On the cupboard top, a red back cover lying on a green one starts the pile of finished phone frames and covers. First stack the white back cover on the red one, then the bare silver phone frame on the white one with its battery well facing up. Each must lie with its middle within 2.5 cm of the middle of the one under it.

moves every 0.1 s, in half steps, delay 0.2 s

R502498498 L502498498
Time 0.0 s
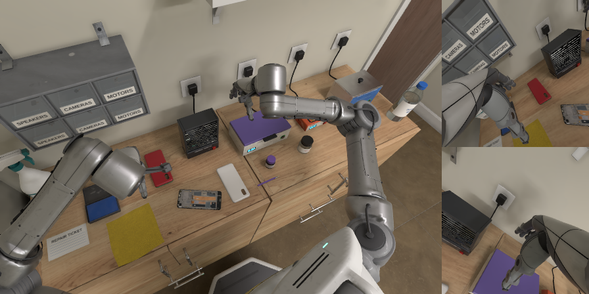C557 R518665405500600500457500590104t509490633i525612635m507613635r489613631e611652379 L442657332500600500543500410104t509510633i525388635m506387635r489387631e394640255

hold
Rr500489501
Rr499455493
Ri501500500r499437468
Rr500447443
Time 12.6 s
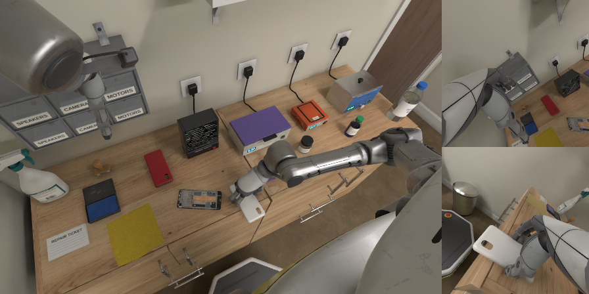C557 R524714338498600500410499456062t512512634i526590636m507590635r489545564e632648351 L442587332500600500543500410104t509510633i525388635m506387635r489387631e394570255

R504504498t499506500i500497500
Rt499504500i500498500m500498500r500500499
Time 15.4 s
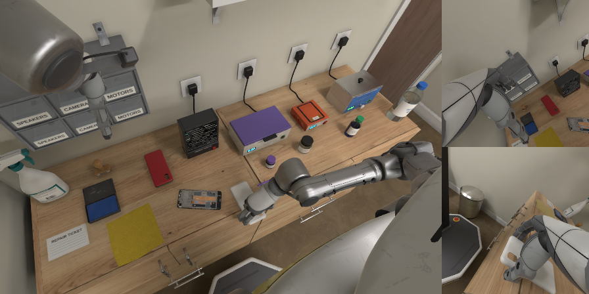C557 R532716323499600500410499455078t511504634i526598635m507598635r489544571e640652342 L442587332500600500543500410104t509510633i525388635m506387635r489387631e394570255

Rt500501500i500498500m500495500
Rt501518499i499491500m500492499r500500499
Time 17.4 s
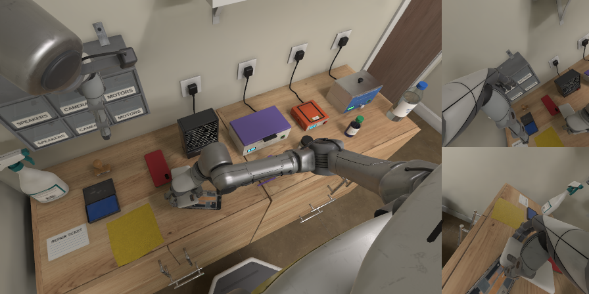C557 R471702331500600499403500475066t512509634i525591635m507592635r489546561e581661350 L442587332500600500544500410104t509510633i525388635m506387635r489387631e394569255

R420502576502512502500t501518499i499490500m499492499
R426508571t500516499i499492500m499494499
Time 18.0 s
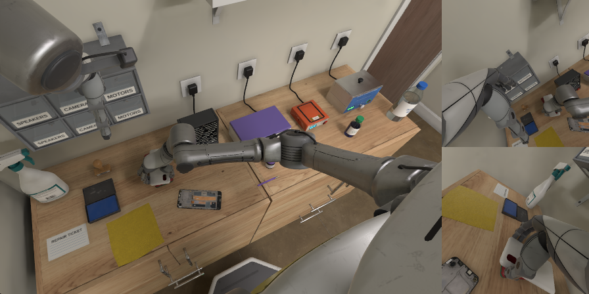C557 R443705353500600499401499486067t512508634i526592636m507592635r489547560e556651350 L442588332500600500544500410104t509510633i525388635m506387635r489387631e394569255

R500504504t502531496
Rt501529497i499485499m499487498
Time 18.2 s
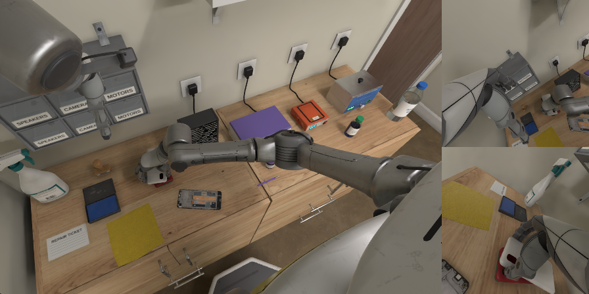C557 R440707355499600499401499486067t512509634i526591636m507592635r489547560e552650349 L442587332500600500544500410104t509510633i525388635m506387635r489387631e394569255

Rt501526497i499487499m499489498
Rt501524497i499488499m500490498
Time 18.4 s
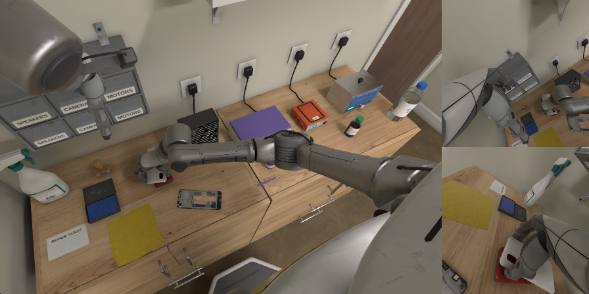C557 R440708355499600500401499486066t512509634i526591635m507592635r489547560e552650349 L442587332500600500543500410104t509510633i525388635m506387635r489387631e394569255

Rt501522498i499489499m500491499
Rt501521498
R504498500t501521498
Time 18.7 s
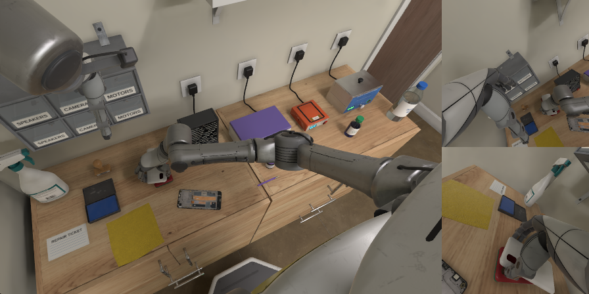C557 R440708355498600500401498486067t512509634i526591635m507592635r489547560e552650348 L442587332500600500543500410104t509510633i525388635m506387635r489387631e394569255

Rt501521498
Rt501521498
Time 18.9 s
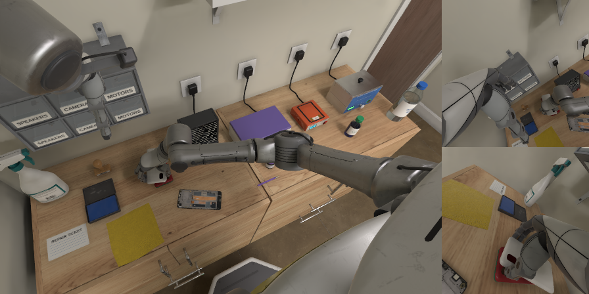C557 R440708355498600500401498486067t512509634i526591635m507592635r489547560e552650348 L442587332500600500543500410104t509510633i525388635m506387635r489387631e394569255

Rt501521498
Rt501521498
R504502500t501521498
R504508500t501521498
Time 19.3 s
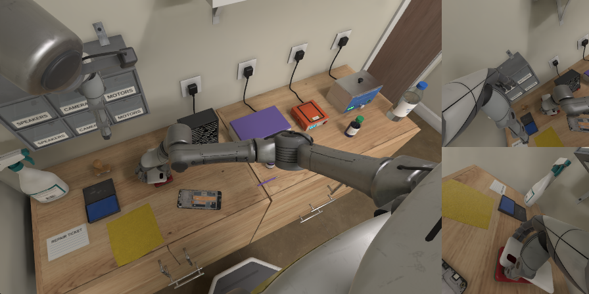C557 R440708356498600500401498486067t512509634i526592635m507592636r489547560e552650349 L442587332500600500543500410104t509510633i525388635m506387635r489387631e394569255

R504514498t501521498
R502514498t501521498
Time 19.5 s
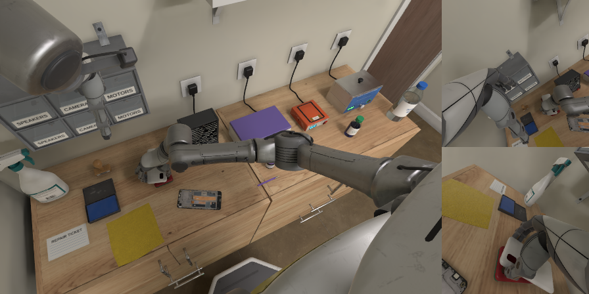C557 R440708356498600500401498486067t512509634i526592635m507592636r489547560e552650348 L442587332500600500543500410104t509510633i525388635m506387635r489387631e394569255

R502512500t501521498
R502510498t501521498
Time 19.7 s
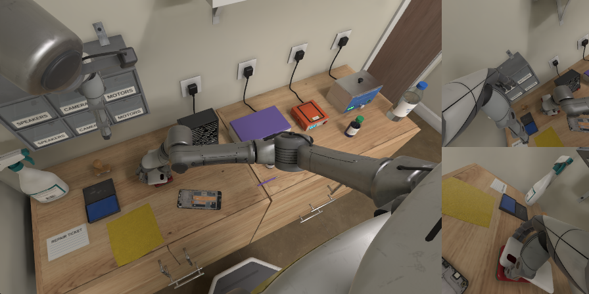C557 R440710356499600500401499486067t512509634i526592635m507592636r489547560e552651348 L442587332500600500543500410104t509510633i525388635m506387635r489387631e394569255

R504506498t501521498
R504504500t501521498
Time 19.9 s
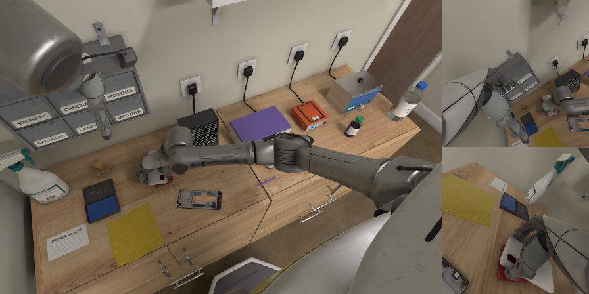C557 R440712356499600500401499486067t512509634i526592635m507592636r489547560e552651347 L442587332500600500543500410104t509510633i525388635m506387635r489387631e394569255

Rt501521498
Rt501521498
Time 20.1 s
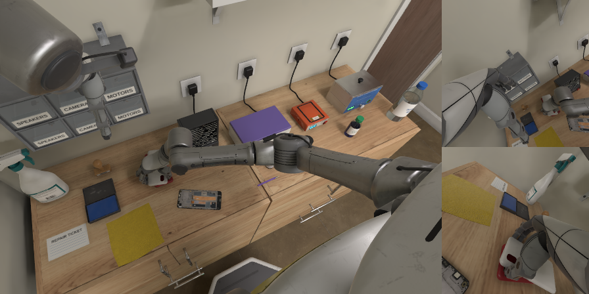C557 R440712355498600500401498486067t512509634i526592635m507592635r489547560e552652347 L442587332500600500543500410104t509510633i525388635m506387635r489387631e394569255

Rt501521498
Rt501521498
Rt501521498
Rt500511500i499494500m500495500
Rt500501500i500500501m500499500
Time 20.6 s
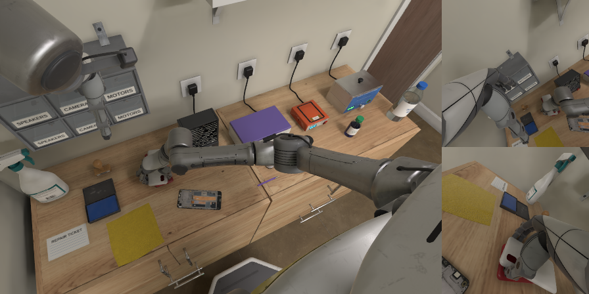C557 R440712356499600500401499486068t512508634i526592635m507592636r489547560e551652347 L442587332500600500543500410104t509510633i525388635m506387635r489387631e394569255

Rt500499500i500501500m500501500
hold
Rt500499500i500501499m500501500
Ri500501500m500501500
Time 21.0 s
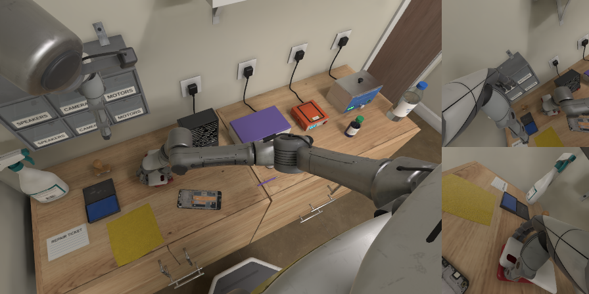C557 R440712356498600500401498486070t511507634i526593636m507594636r489547560e551652347 L442587332500600500543500410104t509510633i525388635m506387635r489387631e394569255

Rt499496500i500505500m500505500r500500501
Rt499493500i500507500m500507500r500498505
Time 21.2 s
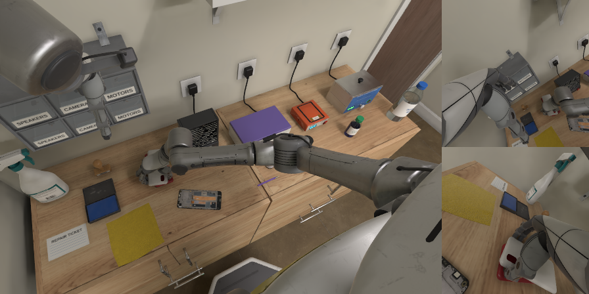C557 R440713356499600500401499486071t511507634i526593635m507594636r489547560e551652347 L442587332500600500543500410104t509510633i525388635m506387635r489387631e394569255

Rm500505500r500497507
R502498498500500500500t500497500r500497507
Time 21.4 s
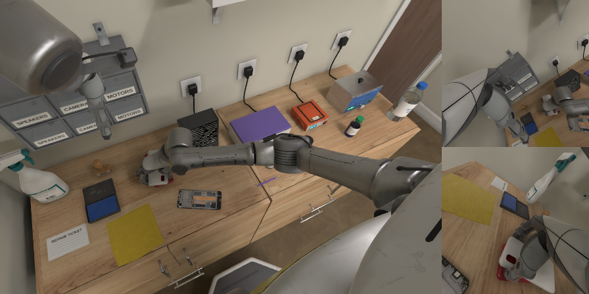C557 R440713356499600500401499486076t511504634i526596635m507597636r489546561e552652347 L442587332500600500543500410104t509510633i525388635m506387635r489387631e394569255

R504490498t500501500r500499505
R506476497r500500504
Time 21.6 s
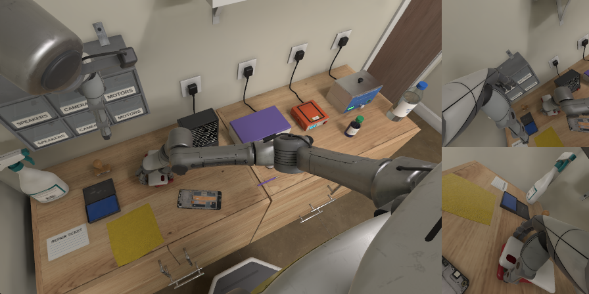C557 R440713356499600500401499486084t510500634i526600635m507600636r489544566e552652347 L442587332500600500543500410104t509510633i525388635m506387635r489387631e394569255

R517466492500508500500m499500500
R532462482500524500500t500501500
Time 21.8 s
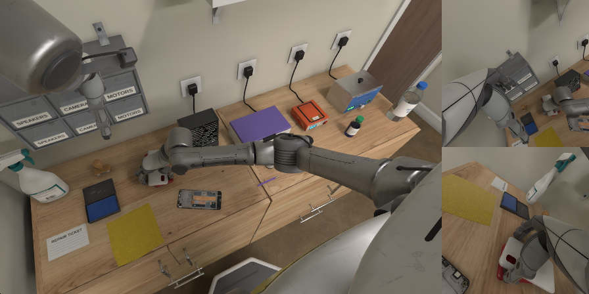C557 R440712356499600500401499486084t510500634i526600635m507600636r489543569e552652347 L442587332500600500543500410104t509510633i525388635m506387635r489387631e394569255

R546468477500540500500
R547476474500552500500
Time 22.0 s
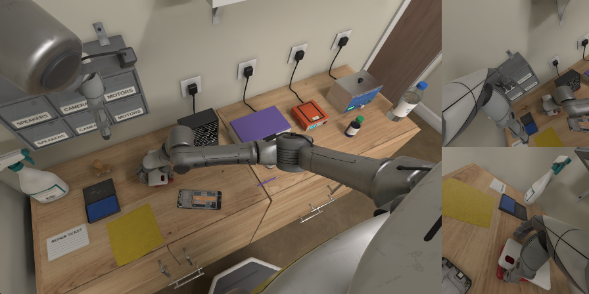C557 R441709355499600500401499488083t510501634i526601635m507600636r489543571e554652348 L442587332500600500543500410104t509510633i525388635m506387635r489387631e394569255

R546486477500560500500
R540490479500562500500
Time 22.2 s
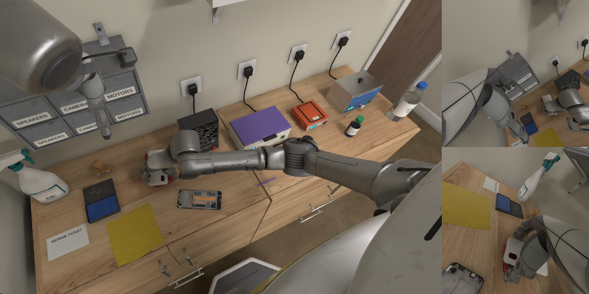C557 R447705352499600500400499507083t511502634i526601635m506600636r489543571e559657346 L442587332500600500543500410104t509510633i525388635m506387635r489387631e394569255

R536494480502562498500
R536496480502562498500
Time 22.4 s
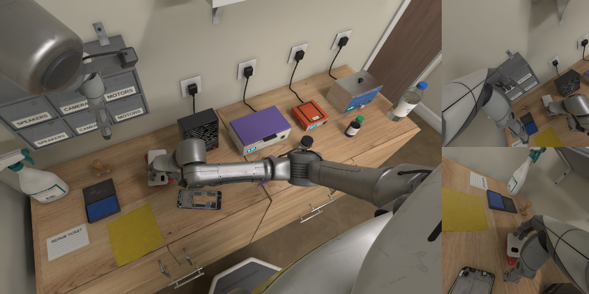C557 R452704350498600500404498529083t511502634i526601635m506600636r489543571e564663341 L442587332500600500543500410104t509510633i525388635m506387635r489387631e394569255

R536496482502562500500
R536496482502562500500e487526441
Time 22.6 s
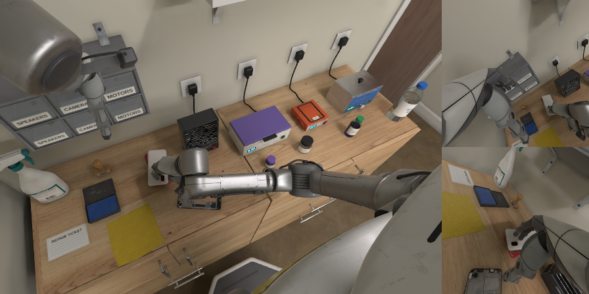C557 R455703348499600500413499550083t511502634i526601635m506600636r489543571e565668334 L442587332500600500543500410104t509510633i525388635m506387635r489387631e394569255

R534496480500560498500e480518450
R534498480500560498500e480508468
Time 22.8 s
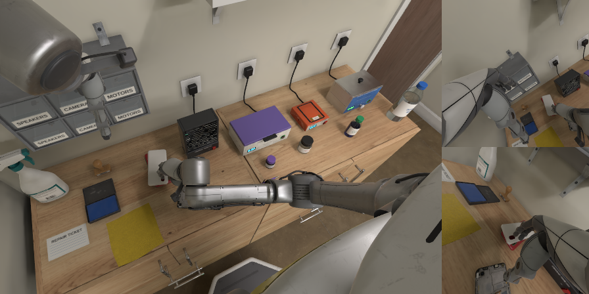C557 R459703346498600501427498568083t511502634i526601635m506600636r489543571e565673327 L442587332500600500543500410104t509510633i525388635m506387635r489387631e394569255

R538500481502562498500e480498486
R540500481502562498500e480490502
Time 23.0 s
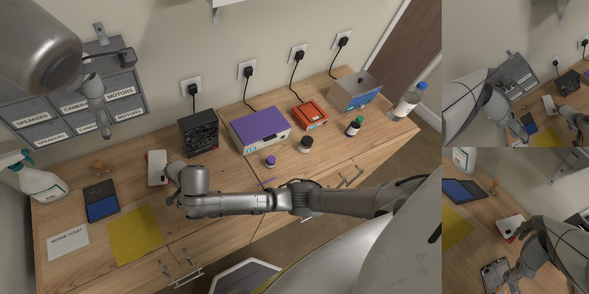C557 R462702345498600500444499583083t511502634i526601635m506600636r489543571e564675321 L442587332500600500543500410104t509510633i525388635m506387635r489387631e394569255

R544504479500562498500e481488510
R548508476500560498500e485490512
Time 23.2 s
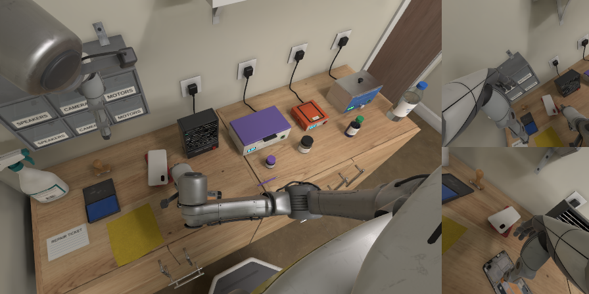C557 R465702343498600501459499591083t511502634i526601635m506600636r489543571e562675319 L442587332500600500543500410104t509510633i525388635m506387635r489387631e394569255

R546514477500548498500e493494507
R536518482500528498500e502502496
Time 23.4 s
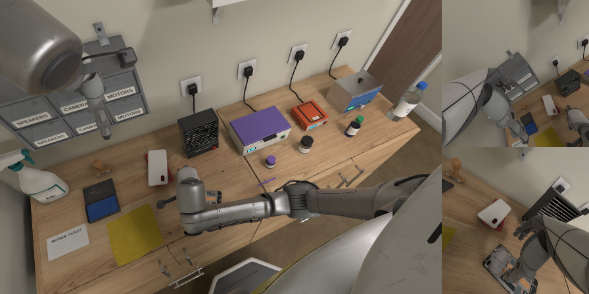C557 R471703340498600501486499599083t511502634i526601635m506600636r489543571e561675320 L442587332500600500543500410104t509510633i525388635m506387635r489387631e394569255

R525516489500512496500
R513508494
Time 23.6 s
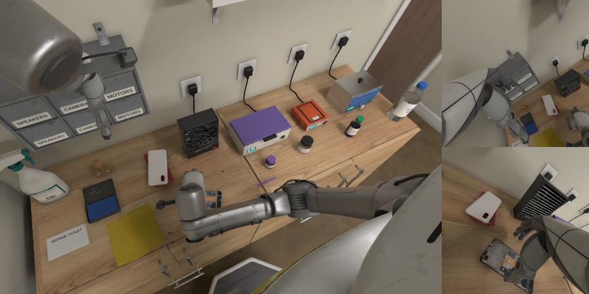C557 R475705338499600501501499600083t511502634i526601635m506600636r489543571e561674321 L442587332500600500543500410104t509510633i525388635m506387635r489387631e394569255

hold
R502500498500500500500
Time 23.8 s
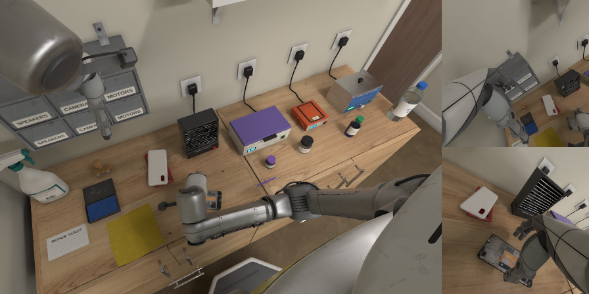C557 R477706337500600501504499600083t511502634i526601635m506600636r489543571e562675320 L442587332500600500543500410104t509510633i525388635m506387635r489387631e394569255

hold
R502504500
R502514500
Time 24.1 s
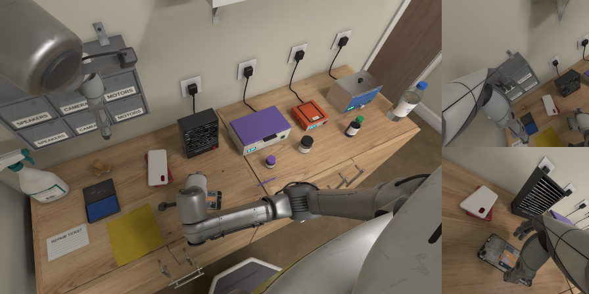C557 R477707337500600501504499600083t511502634i526601635m506600636r489543571e562675320 L442587332500600500543500410104t509510633i525388635m506387635r489387631e394569255

R504522500
R504524498
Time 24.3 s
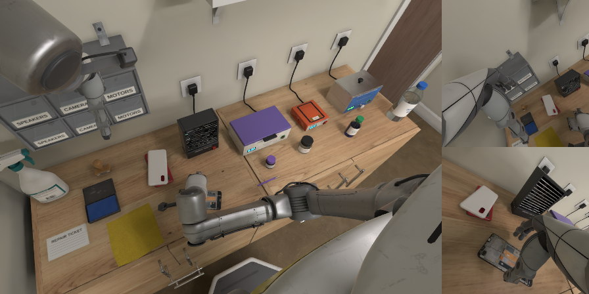C557 R477707337500600501504499600083t511502634i526601635m506600636r489543571e562675319 L442587332500600500543500410104t509510633i525388635m506387635r489387631e394569255

R502522500
R502516500
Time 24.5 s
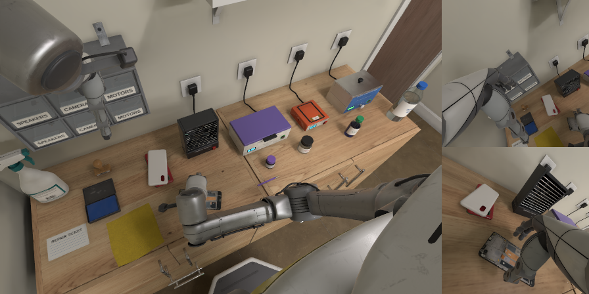C557 R477710337500600501504499600083t511502634i526601635m506600636r489543571e563676319 L442587332500600500543500410104t509510633i525388635m506387635r489387631e394569255

R502510500
R502506500
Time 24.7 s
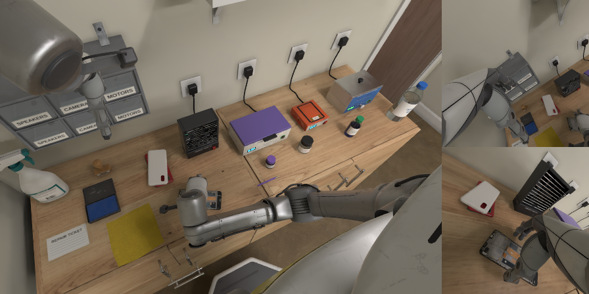C557 R477712337500600501504499600083t511502634i526601635m506600636r489543571e563676318 L442587332500600500543500410104t509510633i525388635m506387635r489387631e394569255

R502502500
hold
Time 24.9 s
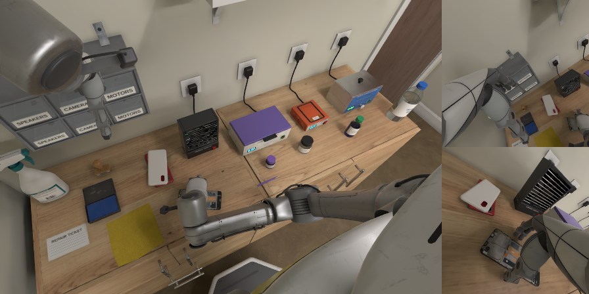C557 R477714337500600501504499600083t511502634i526601635m506600636r489543571e563676318 L442587332500600500543500410104t509510633i525388635m506387635r489387631e394569255

hold
R502498498t500502500i500497500m500499500
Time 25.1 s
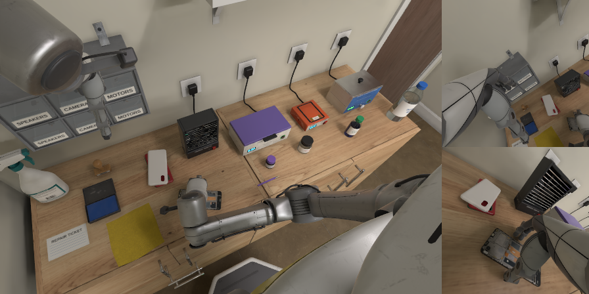C557 R477714337500600501504499600083t511502634i526601635m506600636r489543571e563676318 L442587332500600500543500410104t509510633i525388635m506387635r489387631e394569255

Rt501505500i500493500m500495500
Rt501508500i500490500m500492500
Rt502510500i500489500m500490499
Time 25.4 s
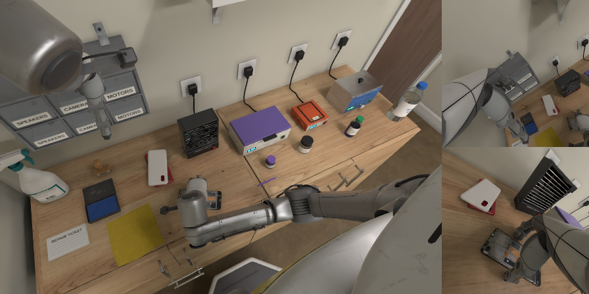C557 R477714337500600501504499600082t511502634i526600635m506600636r489543571e563676318 L442587332500600500543500410104t509510633i525388635m506387635r489387631e394569255

Rt502511500i500489500m500489499
Rt500499500i500501500m500489500
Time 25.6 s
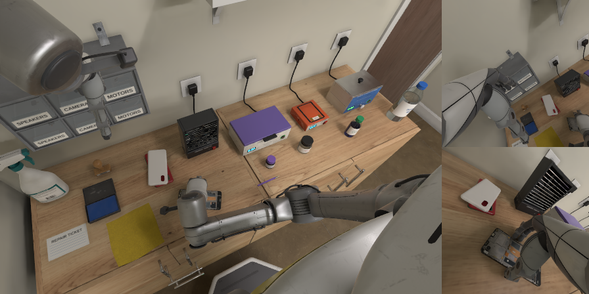C557 R477714337500600501504499600069t512508634i526592635m506594636r489543571e563676318 L442587332500600500543500410104t509510633i525388635m506387635r489387631e394569255

Rt500503500i499498500m500499500
Rt500509500i499496500m500497500r500500498
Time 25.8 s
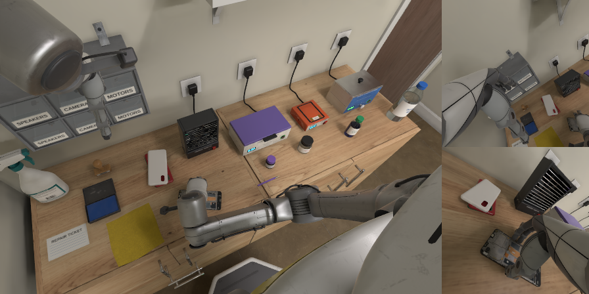C557 R477714337500600501504499600059t512512634i526587635m506589635r489543571e563676318 L442587332500600500543500410104t509510633i525388635m506387635r489387631e394569255

Rt501512499i499493500m500497499r500500497
Rt501512499i500494500m500495499r500500497
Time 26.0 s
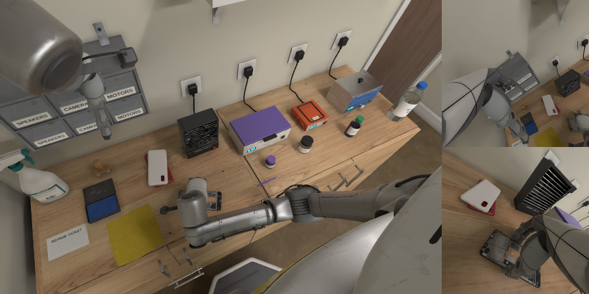C557 R477714337500600501504499600061t512511634i526589635m506587635r489543571e563676318 L442587332500600500543500410104t509510633i525388635m506387635r489387631e394569255

Rt500510499i500495500r500500497
Rt500511499m500494499r500500497
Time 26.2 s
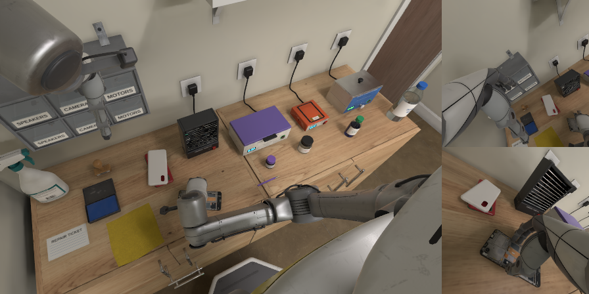C557 R477714337500600501504499600054t513515634i525585635m506587635r489544569e563676318 L442587332500600500543500410104t509510633i525388635m506387635r489387631e394569255

Rt500513499i500494499r500500497
Rt500513498r500500497
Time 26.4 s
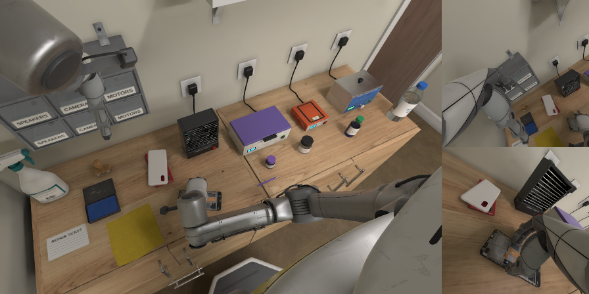C557 R477714337500600501504499600054t513515634i525584635m506587635r489544568e563676318 L442587332500600500543500410104t509510633i525388635m506387635r489387631e394569255

R502494500t500513498m500494499r500501497
R502482500500498500500t500513498r500501497
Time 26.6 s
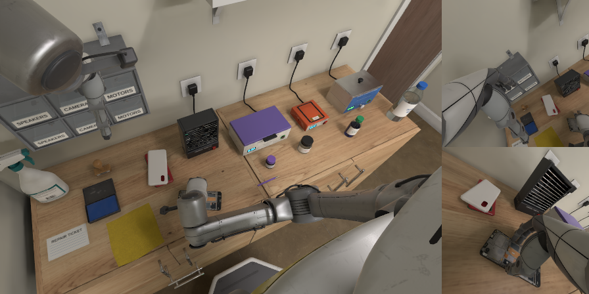C557 R477714337500600501505499600054t513515634i525584635m507587635r489544565e563676318 L442587332500600500543500410104t509510633i525388635m506387635r489387631e394569255

R498462502500496500500t500513499e492490517
R491450507500490500500t500513499r500501498e487484526
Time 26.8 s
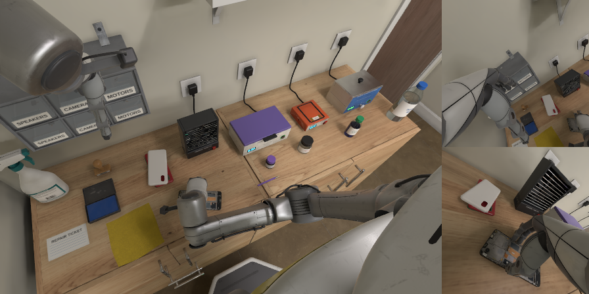C557 R477713337500600501504499600054t513516634i526584635m507587635r489544563e563676318 L442587332500600500543500410104t509510633i525388635m506387635r489387631e394569255

R475446513500476500500t500513499e484478538
R460450517500462500500t500513499r500501499e486470548
